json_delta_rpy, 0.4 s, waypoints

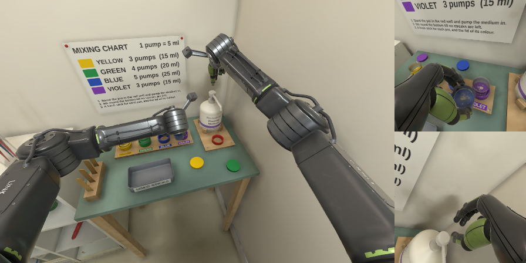R 757 -68 272, 25 -2 -97, 96 -15 25, 18, tips 15 30 124, 24 63 126, 6 63 125, -10 41 66, -22 39 60. L 599 85 125, 38 -28 -89, -59 -81 0, 43, tips 15 -17 124, 24 -76 125, 5 -74 126, -10 -43 56, -22 -42 51. Base. Head 0 43. Camera 108 1 578, 73 0 -68, 0 -100 0

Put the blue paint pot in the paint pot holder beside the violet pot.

{"right": {"position": {"x": -0.1, "y": 0.4, "z": 0.0}, "rotation": {"roll": 0.1, "pitch": 0.0, "yaw": 0.0}, "thumb": {"thumb_x": 0.0, "thumb_y": -0.3, "thumb_z": 0.0}, "index": {"index_x": 0.0, "index_y": 0.1, "index_z": 0.0}, "middle": {"middle_x": 0.0, "middle_y": 0.2, "middle_z": 0.0}, "ring": {"ring_x": -0.1, "ring_y": -0.4, "ring_z": -0.1}, "little": {"little_x": 0.2, "little_y": -0.2, "little_z": -0.5}}, "left": {"position": {"x": 45.6, "y": 73.6, "z": -14.6}, "rotation": {"roll": 0.4, "pitch": 0.3, "yaw": 4.3}, "grip": 0.29, "thumb": {"thumb_x": 0.0, "thumb_y": -11.9, "thumb_z": -1.8}, "index": {"index_x": -0.9, "index_y": 4.2, "index_z": -0.3}, "middle": {"middle_x": 0.3, "middle_y": 6.9, "middle_z": -2.2}, "ring": {"ring_x": -0.1, "ring_y": -0.3, "ring_z": -0.5}, "little": {"little_x": 0.7, "little_y": 0.9, "little_z": 0.8}}, "base": {"forward": 0.0, "left": -0.1, "turn_left": 0.0}}
